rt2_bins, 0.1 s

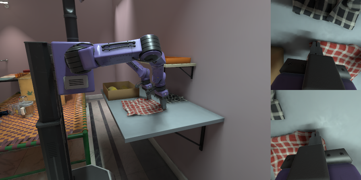R 569 -125 828, 23 0 -97, 1 -100 0, 3. L 568 86 827, 23 0 -97, 0 -100 0, 2. Base. Camera 57 -903 1191, 36 90 -26, 93 -37 -1

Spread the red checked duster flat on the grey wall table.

0 129 128 126 128 128 128 255 129 128 126 128 128 128 255 128 128 128
